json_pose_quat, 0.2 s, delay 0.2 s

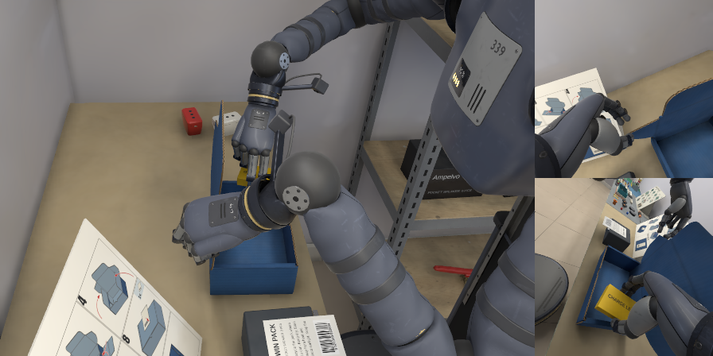R 389 -165 119, 0 0 -100, 23 97 0, 46, tips 15 16 124, 24 76 125, 6 76 125, -10 43 56, -22 42 51. L 474 94 205, 2 -38 -93, -100 -6 0, 22, tips 15 -28 124, 24 -65 125, 6 -66 126, -10 -40 66, -21 -39 60. Base. Camera 457 594 723, -9 -78 -63, -100 4 8
{"right": {"position": [0.389, -0.165, 0.119], "rotation": [0.002, -0.115, -0.993, 0.001], "gripper": 0.046, "thumb": [0.015, 0.016, 0.124], "index": [0.024, 0.076, 0.125], "middle": [0.006, 0.076, 0.125], "ring": [-0.010, 0.043, 0.056], "little": [-0.022, 0.042, 0.051]}, "left": {"position": [0.474, 0.094, 0.205], "rotation": [0.133, 0.713, -0.674, 0.140], "gripper": 0.022, "thumb": [0.015, -0.028, 0.124], "index": [0.024, -0.065, 0.125], "middle": [0.006, -0.066, 0.126], "ring": [-0.010, -0.040, 0.066], "little": [-0.021, -0.039, 0.060]}, "base": [0.000, 0.000, 0.000]}

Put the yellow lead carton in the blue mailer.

{"right": {"position": [0.406, -0.091, 0.110], "rotation": [-0.001, 0.002, -1.000, 0.000], "gripper": 0.031, "thumb": [0.016, 0.024, 0.123], "index": [0.023, 0.072, 0.125], "middle": [0.006, 0.072, 0.124], "little": [-0.021, 0.041, 0.052]}, "left": {"position": [0.475, 0.094, 0.205], "rotation": [0.134, 0.713, -0.674, 0.140], "ring": [-0.011, -0.040, 0.066]}}
